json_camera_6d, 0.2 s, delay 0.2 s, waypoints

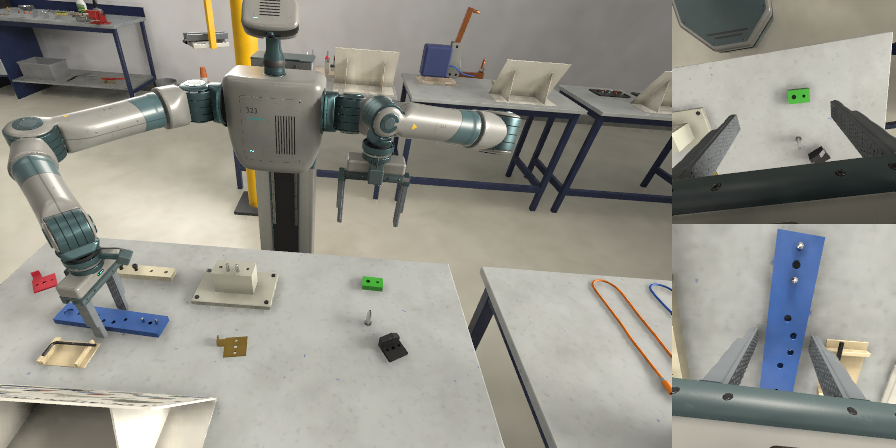R -527 220 845, -6 80 59, -11 58 -80, 72. L 79 -14 897, -6 80 59, 100 8 0, 128. Base. Camera 724, 6 -80 -59
{"right": {"position": [-0.527, 0.220, 0.845], "rotation": [0.992, 0.117, -0.053, -0.111, 0.583, -0.805], "gripper": 0.072}, "left": {"position": [0.079, -0.014, 0.897], "rotation": [0.051, -0.591, 0.805, 0.997, 0.080, -0.004], "gripper": 0.128}, "base": [0.000, 0.000, 0.000]}

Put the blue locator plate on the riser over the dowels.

{"right": {"position": [-0.526, 0.220, 0.844], "rotation": [0.993, 0.111, -0.046, -0.102, 0.585, -0.805], "gripper": 0.033}, "left": {"position": [0.079, -0.014, 0.897], "rotation": [0.051, -0.590, 0.806, 0.997, 0.080, -0.004], "gripper": 0.128}, "base": [0.000, 0.000, 0.000]}
